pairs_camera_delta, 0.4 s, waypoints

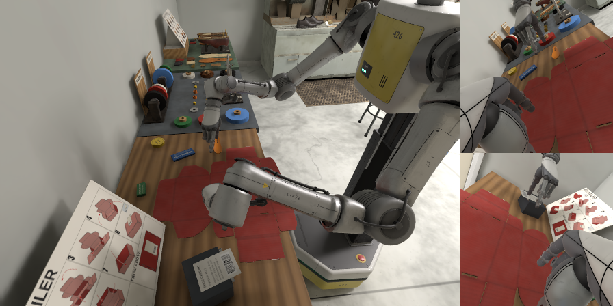R -66 -44 950, 1 82 57, -21 56 -80, 63, tips 10 -4 134, 17 103 136, 7 47 81, -11 43 72. L -32 178 692, -1 69 73, 40 67 -62, 65, tips 10 4 134, 16 -106 136, 7 -47 81, -11 -44 71. Base. Camera 715, -2 -76 -65

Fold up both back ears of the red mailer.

R: position x=+2 y=+52 z=+44 rotation rx=+0.0 ry=-0.1 rz=+0.1 grip=-24 thumb thumb_x=+3 thumb_y=+16 thumb_z=-5 index index_x=+0 index_y=-18 index_z=-9 middle middle_x=+0 middle_y=+0 middle_z=+0 ring ring_x=+0 ring_y=+0 ring_z=+0 | L: position x=+2 y=+51 z=+44 rotation rx=-0.2 ry=-0.1 rz=+0.1 grip=-23 thumb thumb_x=+3 thumb_y=-16 thumb_z=-5 index index_x=+0 index_y=+17 index_z=-5 middle middle_x=+0 middle_y=+0 middle_z=+0 ring ring_x=+0 ring_y=+0 ring_z=+0 | base forward=+0 left=+0 turn_left=+0.0
